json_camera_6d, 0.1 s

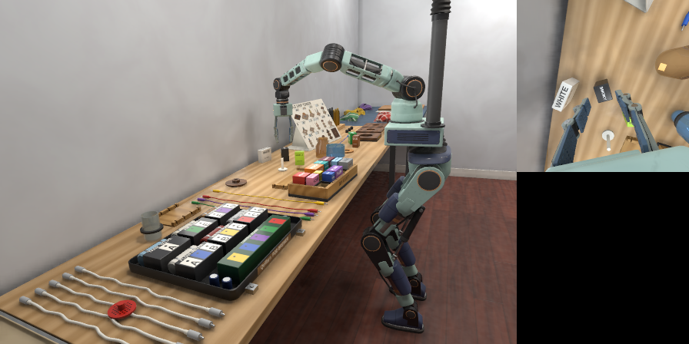R 135 -180 1854, 6 96 28, 100 -7 2, 58. Base. Camera 1235, -7 -96 -28
{"arm": {"position": [0.135, -0.180, 1.854], "rotation": [-0.039, -0.280, 0.959, 0.998, -0.067, 0.021], "gripper": 0.058}, "base": [0.000, 0.000, 0.000]}

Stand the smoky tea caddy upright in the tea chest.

{"arm": {"position": [0.136, -0.176, 1.855], "rotation": [-0.043, -0.280, 0.959, 0.997, -0.069, 0.025], "gripper": 0.058}, "base": [0.000, 0.000, 0.000]}
